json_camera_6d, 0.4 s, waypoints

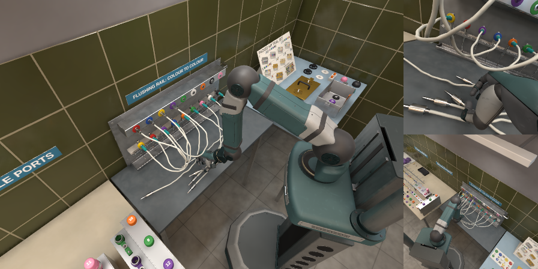R -4 170 1113, -29 77 56, -58 -61 54, 7, tips 17 32 106, 18 63 108, 6 44 74. Base. Camera 983, 1 -66 -75
{"arm": {"position": [-0.004, 0.170, 1.113], "rotation": [-0.757, 0.171, -0.631, -0.585, -0.609, 0.536], "gripper": 0.007, "thumb": [0.017, 0.032, 0.106], "index": [0.018, 0.063, 0.108], "middle": [0.006, 0.044, 0.074]}, "base": [0.000, 0.000, 0.000]}

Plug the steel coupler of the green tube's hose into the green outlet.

{"arm": {"position": [-0.021, 0.193, 1.122], "rotation": [-0.735, 0.196, -0.649, -0.617, -0.591, 0.520], "gripper": 0.007, "thumb": [0.017, 0.032, 0.106], "index": [0.018, 0.063, 0.108], "middle": [0.006, 0.044, 0.074]}, "base": [0.000, 0.000, 0.000]}
